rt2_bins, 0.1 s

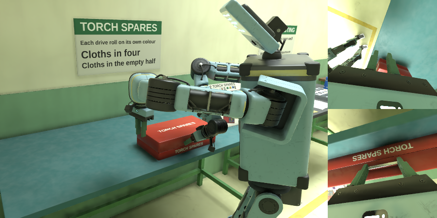R 318 -103 71, 63 -41 -66, 55 84 1, 80. L 484 169 194, 0 1 -100, 92 -40 0, 24. Base. Camera 22 1104 665, 34 -88 -32, -93 -37 4

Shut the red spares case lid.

0 128 128 127 128 128 128 84 128 128 128 128 128 128 199 128 128 128
